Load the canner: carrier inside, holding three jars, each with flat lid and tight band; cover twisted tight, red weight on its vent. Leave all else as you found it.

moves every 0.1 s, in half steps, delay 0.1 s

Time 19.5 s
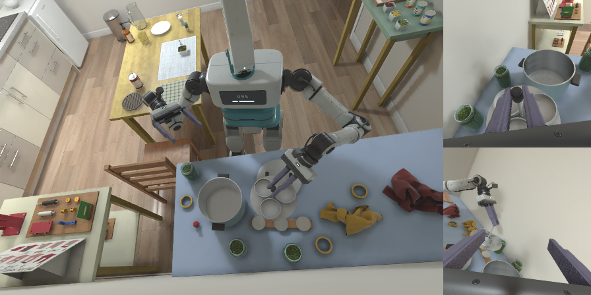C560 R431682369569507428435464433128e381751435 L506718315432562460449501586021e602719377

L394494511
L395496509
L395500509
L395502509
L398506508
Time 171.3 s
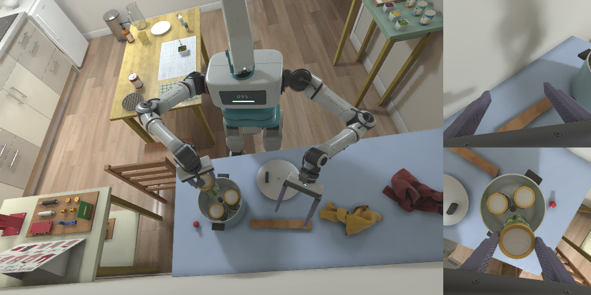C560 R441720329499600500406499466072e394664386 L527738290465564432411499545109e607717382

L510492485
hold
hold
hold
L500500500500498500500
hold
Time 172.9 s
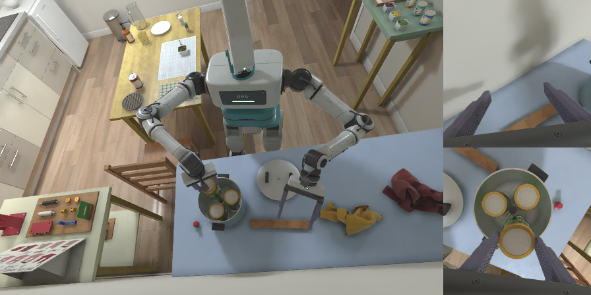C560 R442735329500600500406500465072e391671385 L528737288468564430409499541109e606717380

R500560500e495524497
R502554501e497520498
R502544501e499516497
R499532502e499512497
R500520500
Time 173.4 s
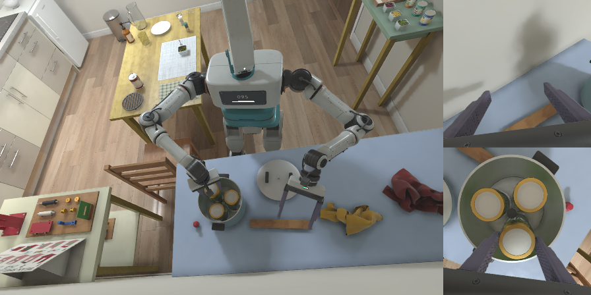C560 R442753329500600500406500465072e390678384 L529737288468564430409499541109e606717380

R500516500
R500516500
R500514500
R502510501
R501506503
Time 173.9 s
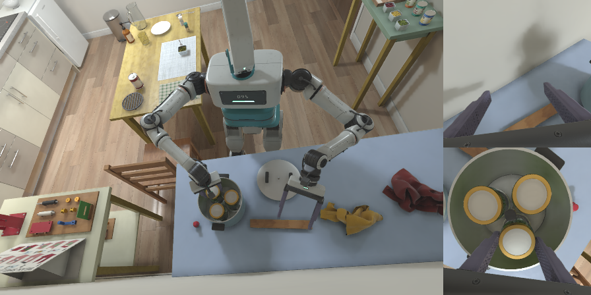C560 R441759329500600500406500465072e390681383 L528737288468564430409499541109e606717380

hold
R500498500
hold
hold
hold
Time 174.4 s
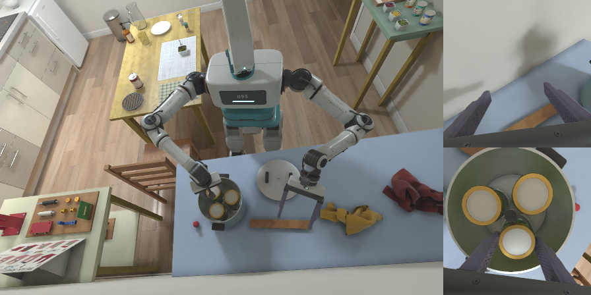C560 R441760329500600500406500465072e390681383 L529737288468564430409499541109e606717380

R499502502500500500514
hold
hold
hold
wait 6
R500490500
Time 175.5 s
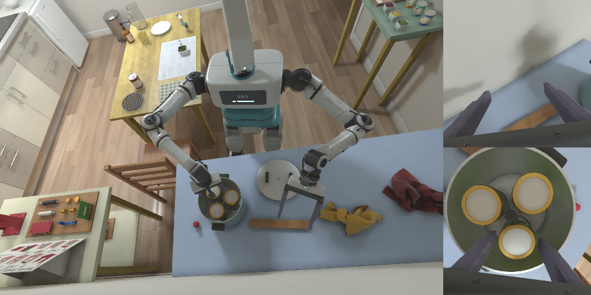C560 R441760329500600500406500465086e390682383 L529737288468564430409499541109e606717380

R500480500
R503464499
R508454503498502499460
R526452508494506498460
R547458517489508498460
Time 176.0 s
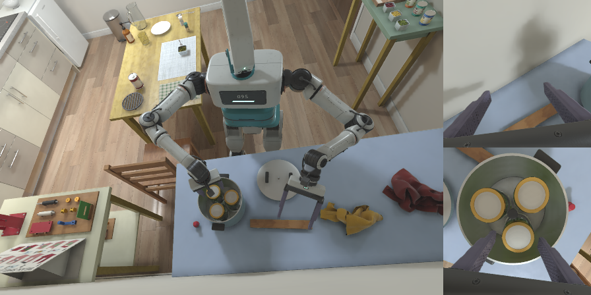C560 R444751330500600498406500467082e390677384 L529737288468564430409499541109e606717380

R569468523484510494462
R585476528480514494500
R592478531480516494500
R592482531480514494500e538468490
R589492529479514495500
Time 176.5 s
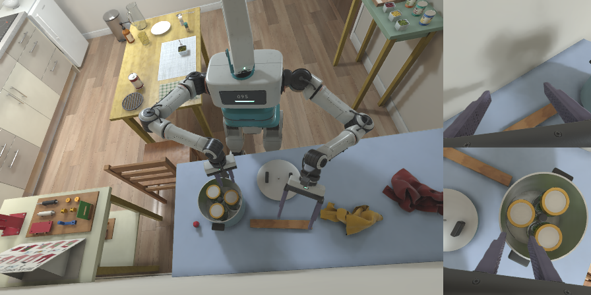C560 R464744336503598482403499478044e394672383 L529737288468564430409499541109e606717380

R583508527479516495500
R577532525479516495500
R571552524479516495500
R566562523478516497500
R566564520478516497500
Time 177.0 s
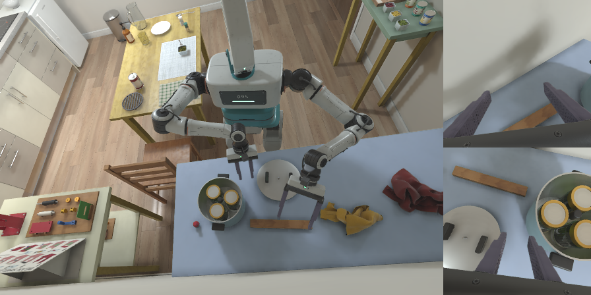C560 R485751343502592461400499492044e410668377 L529737288468564430409499541109e606717380

R565566522478516497500
R565566522478516497500
R561564520478514500500
R557558519480514501500
R542542516486510500500e575552503
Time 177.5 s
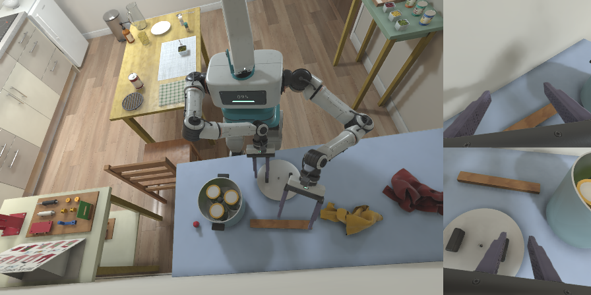C560 R504771349495581442400499508044e444681372 L529737288468564430409499541109e606717380

R527526511491506499500e538548501
R509514504e514532500
R503504502
R501498498500500500500
R500500500
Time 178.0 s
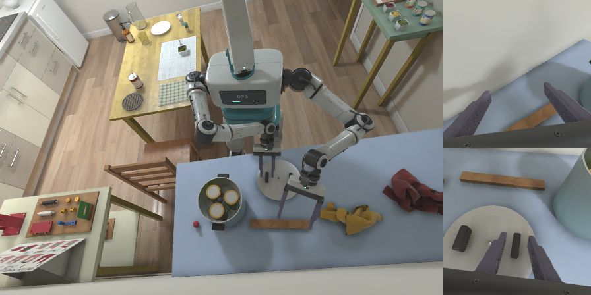C560 R508774351493579439401500511044e448687372 L528737288468564430409499541109e606717380

hold
R498506499e494510498
R498512499e492522497
R500520500e493536496
R500526500e498532499
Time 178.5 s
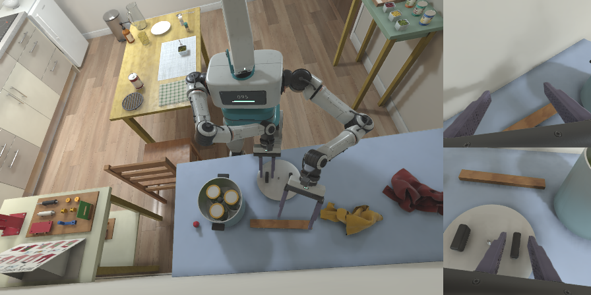C560 R508777351493579439401500511044e447692371 L529737288468564430409499541109e606717380

R498532499e497540501
R501530498e494548501
R500524500
R499516502
R500506500
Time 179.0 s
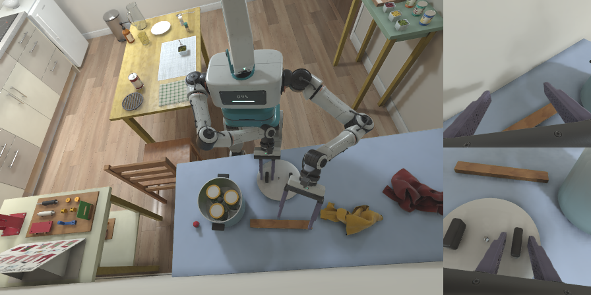C560 R508784351493579439401500511044e447700371 L529737288468564430409499541109e606717380

R500502500
R500500500500500500460
R500500500500500500460
R500500500500500500460
hold
R500500500500500500471
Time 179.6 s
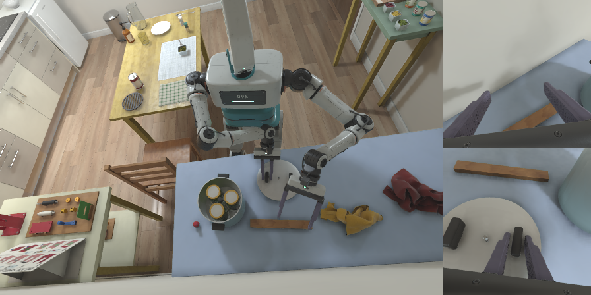C560 R508784351493579439401500511018e447700371 L529737288468564430409499541109e606717380

hold
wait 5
R498490499
R498478499500498500500
R494452494498492499500
R491432489498484496500
